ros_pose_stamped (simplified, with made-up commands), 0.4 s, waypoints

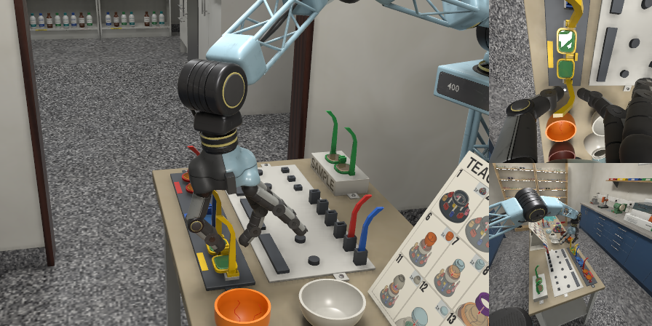R 908 131 86, -12 3 -99, -95 27 13, 24, tips 0 -24 175, 30 117 164, 0 23 178, -30 118 163. Base. Camera 1350 908 630, -47 -78 -41, -86 50 3
pose: {position: {x: 0.9079, y: 0.1308, z: 0.0857}, orientation: {x: 0.602, y: -0.796, z: -0.050, w: 0.038}}
gripper: {position: 0.0236}
thumb: {thumb_x: 0.0000, thumb_y: -0.0242, thumb_z: 0.1754}
index: {index_x: 0.0303, index_y: 0.1170, index_z: 0.1637}
middle: {middle_x: 0.0000, middle_y: 0.0227, middle_z: 0.1776}
ring: {ring_x: -0.0303, ring_y: 0.1175, ring_z: 0.1627}
base: {forward: 0.0000, left: 0.0000, turn_left: 0.000}

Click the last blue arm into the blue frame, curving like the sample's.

pose: {position: {x: 0.9278, y: 0.1252, z: 0.1613}, orientation: {x: 0.602, y: -0.796, z: -0.050, w: 0.038}}
gripper: {position: 0.0336}
thumb: {thumb_x: 0.0000, thumb_y: -0.0292, thumb_z: 0.1754}
index: {index_x: 0.0303, index_y: 0.1242, index_z: 0.1571}
middle: {middle_x: 0.0000, middle_y: 0.0277, middle_z: 0.1776}
ring: {ring_x: -0.0303, ring_y: 0.1246, ring_z: 0.1573}
